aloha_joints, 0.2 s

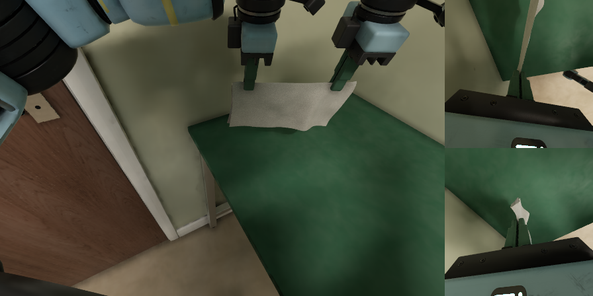R joints 141 26 -88 75 -82 98 -48, 616 -151 196, 13 2 -99, -98 -14 -13, 2. L joints 140 9 -85 71 95 -100 -19, 587 24 196, 15 2 -99, -98 -14 -15, 2. Torso joints 298. Base. Head 10 48. Camera 225 15 396, 66 12 -74, 17 -98 0
[2.450, 0.158, -1.476, 1.241, 1.653, -1.744, -0.337, 0.02, 2.463, 0.453, -1.528, 1.315, -1.438, 1.702, -0.833, 0.02, 0.298, 0.000, 0.000, 0.000, 0.175, 0.839]

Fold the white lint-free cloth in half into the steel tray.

[2.450, 0.158, -1.476, 1.241, 1.653, -1.744, -0.338, 0.02, 2.463, 0.452, -1.528, 1.314, -1.439, 1.703, -0.833, 0.02, 0.298, 0.007, -0.006, -0.083, 0.173, 0.839]
